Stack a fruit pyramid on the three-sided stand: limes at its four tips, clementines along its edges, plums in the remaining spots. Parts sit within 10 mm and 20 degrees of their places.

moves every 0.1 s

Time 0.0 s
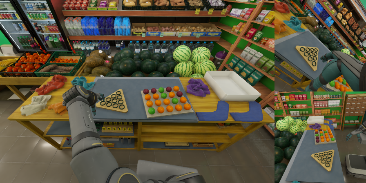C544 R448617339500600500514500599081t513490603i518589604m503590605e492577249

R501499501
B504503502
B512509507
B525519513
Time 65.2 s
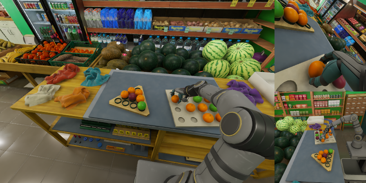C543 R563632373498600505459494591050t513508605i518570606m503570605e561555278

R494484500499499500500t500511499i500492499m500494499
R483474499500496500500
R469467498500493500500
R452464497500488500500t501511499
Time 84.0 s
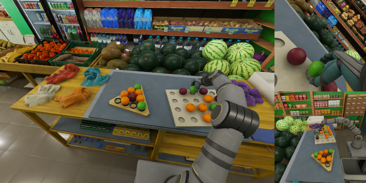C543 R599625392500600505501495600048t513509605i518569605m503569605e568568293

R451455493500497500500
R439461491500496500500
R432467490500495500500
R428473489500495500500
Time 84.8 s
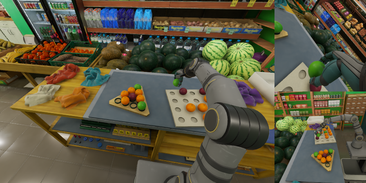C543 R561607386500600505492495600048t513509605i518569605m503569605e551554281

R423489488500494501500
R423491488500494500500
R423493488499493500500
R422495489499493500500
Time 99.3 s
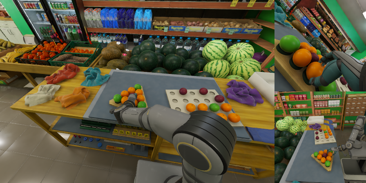C544 R494626358512590542525456586046t513508604i517568605m503567605e532551270

hold
hold
R501501501t500505500i499496500m500498500
R501502502t501500500i499500500m499500500
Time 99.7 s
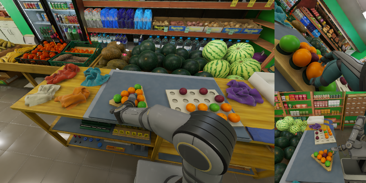C543 R492627360512590542524456587047t511508604i518568606m503567605e530552272

Rt501499500i499501500m500501500
Rt501499500i500502500m500502500
Rt500498500i500502500m500503500
R501499500t500498500i500503500m500503500
R500495498t500493500i500508500m500509500
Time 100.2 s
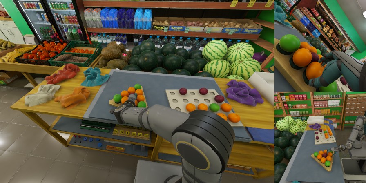C543 R492627360512590542524456586053t512505604i518571606m503570605e530552273

R501488496t500494500m501508500
R507478496t501497500
R518469498499501500500
R535465505498503501500
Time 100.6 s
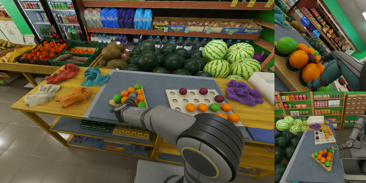C544 R495621358512590542525456586065t513500605i518577606m503578605e533550267

R551466512497504501500
R563472518496505502500
R569478521495506502500
R572484523495506503500
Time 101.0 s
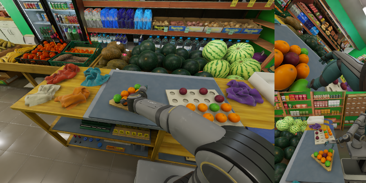C543 R507614363512591539528459587065t513501605i518578606m504578605e538549262

R573488524494507503500
R574491525494507503500
R574493526494507502500
R574496526494507502500
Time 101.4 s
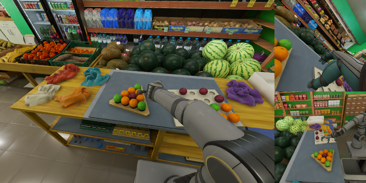C543 R531610371512594531536467587065t513501605i518578606m504578605e540549262

R574498527495507502500
R574500527495507502500
R574502527495507502500
R574506527495506502500
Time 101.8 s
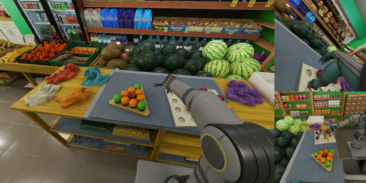C543 R553610378512596525543473586065t513501605i518578606m504578605e542550268

R572509527495506502500
R567513526496505502500
R558516523497504502500
R544517518498503501500
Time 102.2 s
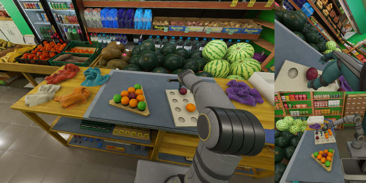C543 R573614386511598519549478585065t513501605i518578606m504578605e545553279

R530517513
R517512507
hold
hold
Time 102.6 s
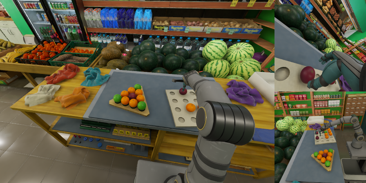C543 R580618389511598518550479584065t513501605i518578606m504578605e548555284

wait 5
R500500500
hold
hold
R501513502
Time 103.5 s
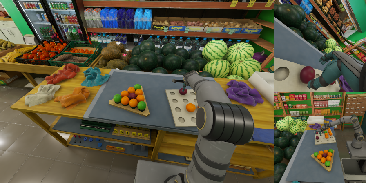C543 R580618389511598518550479584065t513501605i518578606m504578605e548555284

R503525505
R504535507
R504536507
R504530505
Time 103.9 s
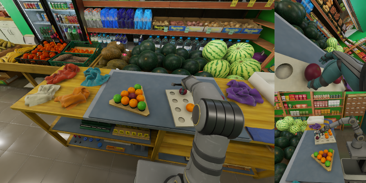C543 R581628391511598518550479584065t513501605i518578606m504578605e547558288

R503521503
R502512502
R501506501
hold
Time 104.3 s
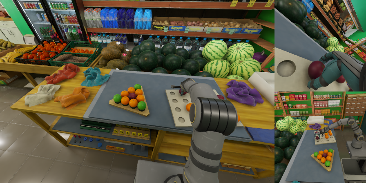C543 R582632392511598518550479584065t513501605i518578606m504578605e547559291

hold
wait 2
Rt500505500i500497500m500495500
hold
Rt500505500i500497500m500495500
